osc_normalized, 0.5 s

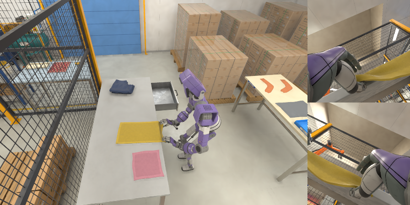R 385 -95 784, 95 25 -21, 20 5 98, 51, tips 15 13 125, 21 80 125, 4 78 125, -12 78 122. L 395 119 796, 94 -25 -21, -20 5 -98, 37, tips 15 -23 124, 21 -74 125, 4 -75 125, -12 -74 122. Base. Camera 620 1101 2262, -8 -73 -68, -99 11 1

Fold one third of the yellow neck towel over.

[-0.088, 0.000, 0.086, 0.000, 0.000, 0.000, 0.26, 0.000, 0.060, -0.006, 0.000, -0.042, -0.006, 0.000, -0.034, -0.006, 0.000, -0.049, 0.000, -0.039, 0.004, 0.051, 0.000, 0.000, 0.000, 0.25, -0.003, 0.025, 0.002, 0.000, 0.009, 0.000, 0.000, 0.015, 0.001, -0.002, -0.011, -0.001, 0.000, 0.000, 0.000]
